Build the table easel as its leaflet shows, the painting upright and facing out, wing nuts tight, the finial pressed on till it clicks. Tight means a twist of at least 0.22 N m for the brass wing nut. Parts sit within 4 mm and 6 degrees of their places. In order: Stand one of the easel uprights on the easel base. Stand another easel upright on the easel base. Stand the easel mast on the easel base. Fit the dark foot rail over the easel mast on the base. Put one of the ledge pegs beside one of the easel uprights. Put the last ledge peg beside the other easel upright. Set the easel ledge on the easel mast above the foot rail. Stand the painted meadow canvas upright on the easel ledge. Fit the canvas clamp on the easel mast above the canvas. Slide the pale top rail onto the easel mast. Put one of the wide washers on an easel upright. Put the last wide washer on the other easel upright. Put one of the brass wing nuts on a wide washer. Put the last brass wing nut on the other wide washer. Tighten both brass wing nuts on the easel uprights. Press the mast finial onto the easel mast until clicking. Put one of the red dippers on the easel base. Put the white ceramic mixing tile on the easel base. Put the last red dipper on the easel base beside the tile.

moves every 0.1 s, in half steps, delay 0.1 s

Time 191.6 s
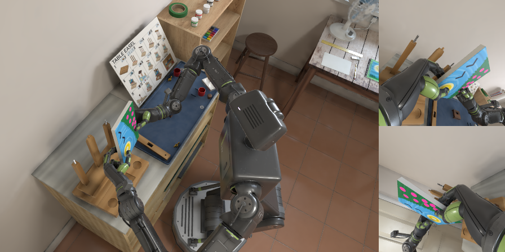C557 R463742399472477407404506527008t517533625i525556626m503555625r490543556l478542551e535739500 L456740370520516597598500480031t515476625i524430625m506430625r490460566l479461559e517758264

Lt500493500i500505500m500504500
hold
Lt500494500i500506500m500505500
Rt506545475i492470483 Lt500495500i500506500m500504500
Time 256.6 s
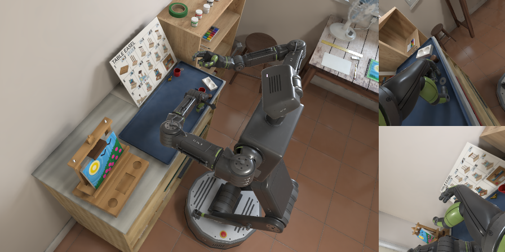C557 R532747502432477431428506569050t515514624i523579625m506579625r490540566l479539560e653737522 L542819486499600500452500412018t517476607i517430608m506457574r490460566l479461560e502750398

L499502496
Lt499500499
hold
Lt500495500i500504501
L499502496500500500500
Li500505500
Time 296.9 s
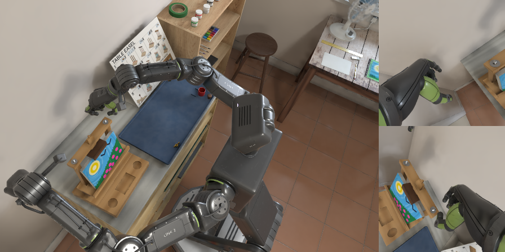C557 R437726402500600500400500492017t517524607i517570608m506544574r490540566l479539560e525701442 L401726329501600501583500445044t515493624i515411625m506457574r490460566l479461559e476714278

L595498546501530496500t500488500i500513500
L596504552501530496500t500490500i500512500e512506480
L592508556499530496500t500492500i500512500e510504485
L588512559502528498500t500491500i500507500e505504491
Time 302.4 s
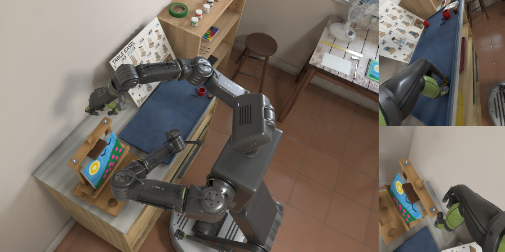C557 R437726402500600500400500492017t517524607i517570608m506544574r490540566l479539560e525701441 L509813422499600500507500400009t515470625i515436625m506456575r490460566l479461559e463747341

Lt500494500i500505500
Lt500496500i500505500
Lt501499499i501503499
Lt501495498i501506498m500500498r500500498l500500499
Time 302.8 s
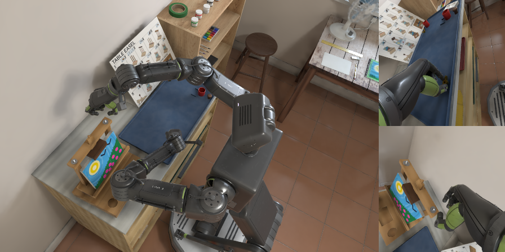C557 R437726402500600500400500492017t517524607i517570608m506544574r490540566l479539560e525701441 L509813422499600500507500400003t515466625i515440626m506456575r490460566l479461559e463747341

L502498500t501491497i501509497m500500497r500500497l500500497
L502486500i501508497m500500497r500500497l501500497
L502472500t501490497i501509497m500500497r500500497
L502460500t501496499i501503499m500500497r500500497l501499498
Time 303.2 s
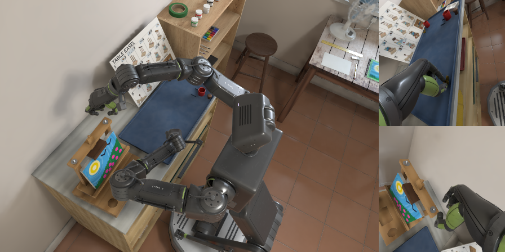C557 R437726402500600500400500492017t517524607i517570608m506544574r490540566l479539560e524701441 L509810422499600500507500400000t515459622i517447623m506456571r490460562l479461556e462745341

L504456499m500500497r500500497l500500498
L502460500t500498500i500502500m500500497r500500497l500500498e498466502
L502472500t499501502i499498502m500500505r500500506l500501505
Lt499500502i499499502
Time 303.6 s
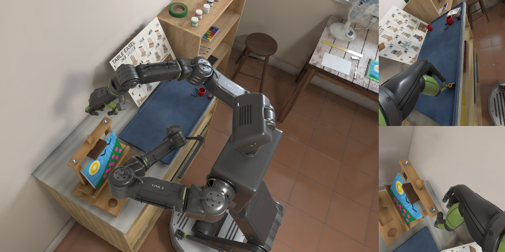C557 R437726402500600500400500492017t517524607i517570608m506544574r490540566l479539560e525701441 L509802422499600500507500400000t515460623i516446624m507456569r491460561l479461555e462739341

L502496500t500498501i500501501
L502498500t500496500i500504500
Lt500497499
Lt501492497i502508497m500500498r500500498l500500498
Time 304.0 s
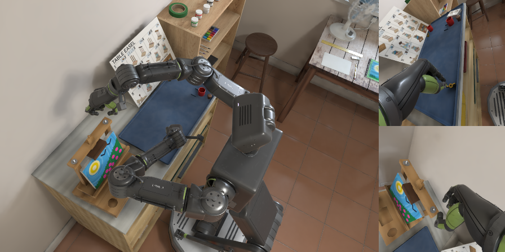C557 R437726402500600500400500492017t517524607i517570608m506544574r490540566l479539560e525701441 L509802422499600500507500400000t515459625i516446626m506456574r490460566l479461560e462738341

Lt501493498i501507498m500500497r500500497
Lt501495498i501505498
Lt500502500i499498500m500501500r499500500
L502498500t500510500i499491500m500500502r500500502l500500501
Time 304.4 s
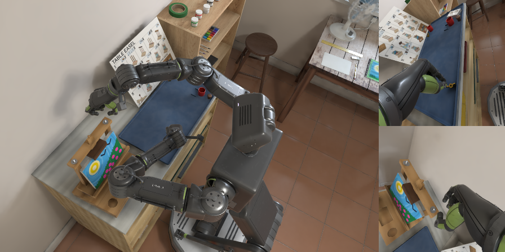C557 R437726402500600500400500492017t517524607i517570608m506544574r490540566l479539560e525701441 L509802422499600500507500400000t515459624i516447626m506456571r490460564l479461558e462738341

Lt500512500i499488500m500500503r500500502l500500502
hold
Li499495500
hold
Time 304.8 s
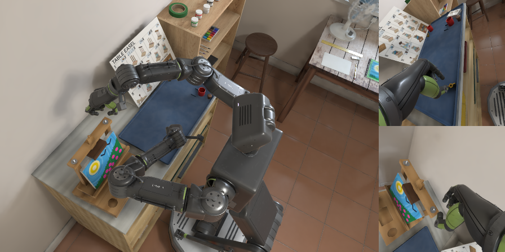C557 R437726402500600500400500492017t517524607i517570608m506544574r490540566l479539560e525701441 L509802422499600500507500400010t515471624i515436626m507456574r490460566l478461560e462738341

hold
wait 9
L498498502500508500500
L494498503500518500500
L490500503500524500500
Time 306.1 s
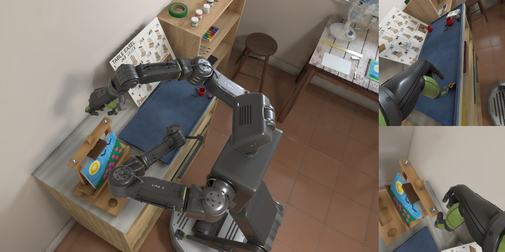C557 R437726402500600500400500492017t517524607i517570608m506544574r490540566l479539560e525701441 L508802422499600500503500400010t515471624i515436626m507456574r490460566l478461560e461737340

L488502504500528500500
L486502504500530500500
L486502504500530500500
L489500506500526500500
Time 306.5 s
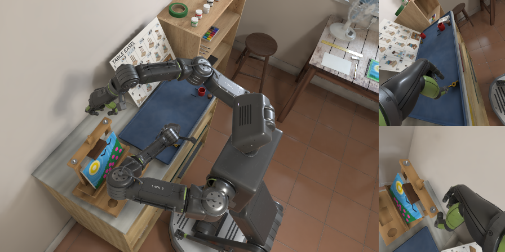C557 R437726402500600500400500492017t517524607i517570608m506544574r490540566l479539560e525701441 L505803423499600500481500402010t515471624i515436626m507456574r490460566l478461560e461733338

L493500505500520500500
L496500503500514500500
L498498502500510500500
L500498500
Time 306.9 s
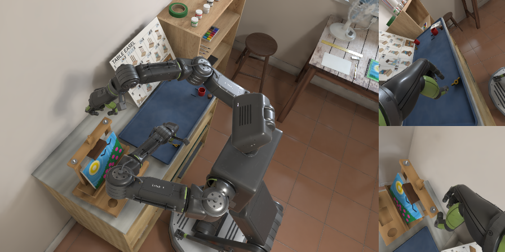C557 R437726402500600500400500492017t517524607i517570608m506544574r490540566l479539560e525701441 L503803424500600500468500405010t515471624i515435626m507456574r490460566l478461560e461731338

hold
hold
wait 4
L504500499
hold
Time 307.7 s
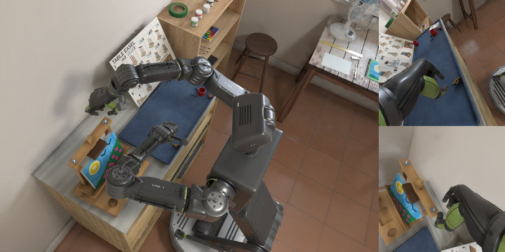C557 R437726402500600500400500492017t517524607i517570608m506544574r490540566l479539560e525701441 L503803424500600500467500406010t515471624i515435626m507456574r490460566l478461560e461731338

hold
hold
L510508499
L518518496
L523528493e499520506
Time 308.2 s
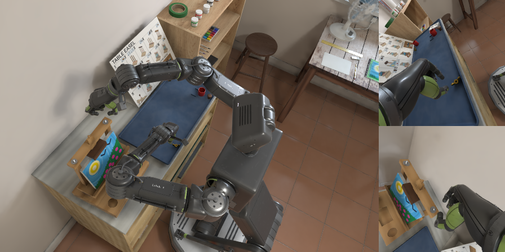C557 R437726402500600500400500492017t517524607i517570608m506544574r490540566l479539560e525701441 L504805424500600500466500406010t515471624i515435626m507456574r490460566l478461560e461733339

Re498504498 L527532492502500500500e501524506
L523530493
L516526496
L508522497
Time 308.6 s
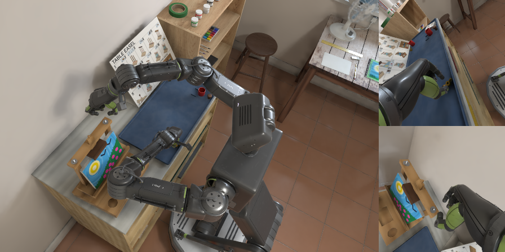C557 R437726402500600499400500492017t517524607i517570608m506544574r490540566l479539560e524701441 L508812422500600501466501406010t515471624i515435626m507456574r490460566l478461560e461738340

L502516500
L500508500
hold
hold
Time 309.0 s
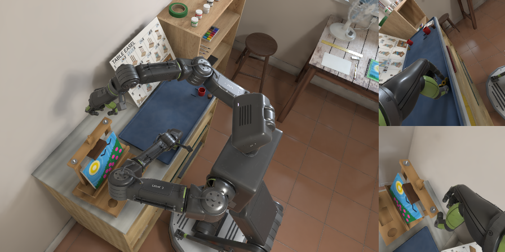C557 R437726402500600500400500492017t517524607i517570608m506544574r490540566l479539560e524701441 L509814422500600501466501406010t515471624i515436625m507456574r490460566l478461560e461740340

hold
L502502500t500495500i501505500
hold
Li501506500
Lt500496500i501506500
Lt500496500i501507500
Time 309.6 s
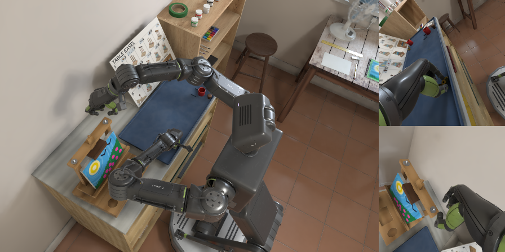C557 R437726402500600500400500492017t517524607i517570608m506544574r490540566l479539560e524701441 L509814422500600501466501406004t515467624i516439626m507456574r490460566l478461560e461740340

Lt500498499i500505498
Lt500494498i501508497m500500498r500499498l500500498
Lt501489496i502512495m500500497r500500497l501500497
L502502498m500500497r500500497
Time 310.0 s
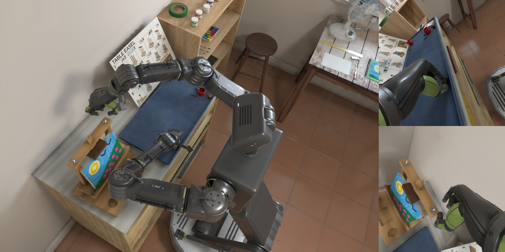C557 R437726402500600500400500492017t517524607i517570608m506544574r490540566l479539560e524701441 L509814422500600501467501406003t515466624i516441626m507456573r490460565l478461558e461740340

Lt501488496i502512496m500500497r500500497l501499497
Lm500500497r500500497
Lm500500497r500500497l500500498
L502494498t501489497m500500497r500500497l500500498
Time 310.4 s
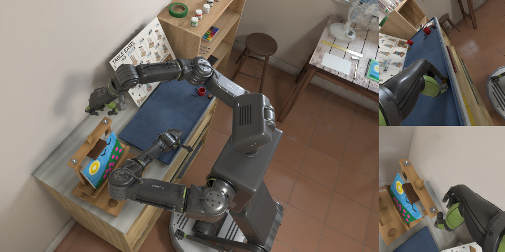C557 R437726402500600500400500492017t517524607i517570608m506544574r490540566l479539560e524701441 L509814422500600501467501406002t515465624i516442626m507456569r490460561l479460555e461740340

L502482498
L502468500m500500497r500499497l500499498
L502456500
L504456499m500500497l500499498
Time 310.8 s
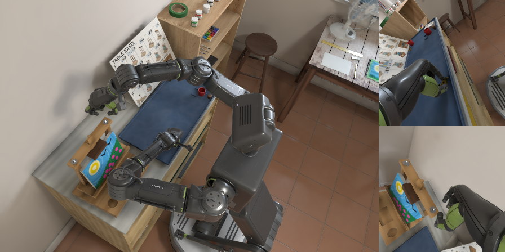C557 R437726402500600500400500492017t517524607i517570608m506544574r490540566l479539560e524701441 L509810422500600501467501406002t515466624i516442626m507456566r490459558l479460553e461736339

L504464501m500500497r499499499
L502480500
L502490500
Lm500499499r500498499l500499500
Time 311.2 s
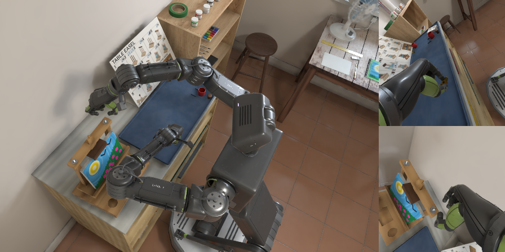C557 R437726402500600500400500492017t517524607i517570608m506544574r490540566l479539560e524701441 L509804422500600501467501406002t515466624i516442626m507456563r490458556l478459551e461733338

hold
hold
R499514522 L487480490498490498500
R496530547 L471460476496480499500e493466459
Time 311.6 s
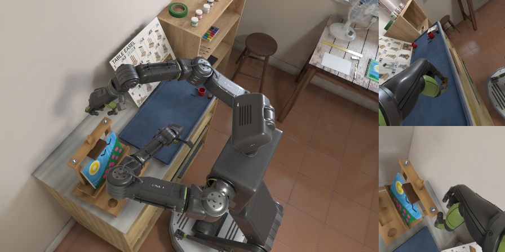C557 R437728404500600500400500492017t517524607i517570608m506544574r490540566l479539560e524702443 L507802421500600500469500405003t515466624i516442626m507455562r490457556l478458551e461732337

R492540566 L457444465496474499500e495456446
R491544570 L452438460496470499500e498454436
R491542566 L446432455496468499500
R493536555 L445432451494466499500
